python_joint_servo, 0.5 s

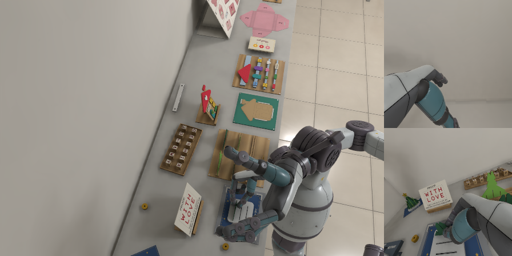R joints 88 34 -53 104 55 -50 79, 806 73 44, -6 81 -58, 100 1 -9, 0, tips 21 47 153, 25 69 155, 9 55 79. L joints 121 13 -24 93 -53 -101 136, 785 331 736, 80 46 39, 36 -89 30, 119, tips 21 14 152, 30 -130 154, 6 -130 154. Torso joints 280. Base. Camera 734 575 1314, 26 -49 -83, -90 -44 -2
right.servo_j([1.536, 0.588, -0.931, 1.822, 0.959, -0.872, 1.372])
right.gripper.move(0.000)
right.move_thumb(0.021, 0.047, 0.153)
right.move_index(0.025, 0.069, 0.155)
right.move_middle(0.009, 0.055, 0.079)
left.servo_j([2.106, 0.220, -0.426, 1.625, -0.934, -1.768, 2.370])
left.gripper.move(0.119)
left.move_thumb(0.021, 0.014, 0.152)
left.move_index(0.030, -0.130, 0.154)
left.move_middle(0.006, -0.130, 0.154)
torso.move(0.280)
base.move(0.000, 0.000, 0.000)

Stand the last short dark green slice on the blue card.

right.servo_j([1.542, 0.602, -0.922, 1.824, 0.982, -0.875, 1.359])
right.gripper.move(0.003)
right.move_thumb(0.021, 0.041, 0.153)
right.move_index(0.024, 0.075, 0.155)
right.move_middle(0.009, 0.054, 0.090)
left.move_thumb(0.021, 0.013, 0.152)
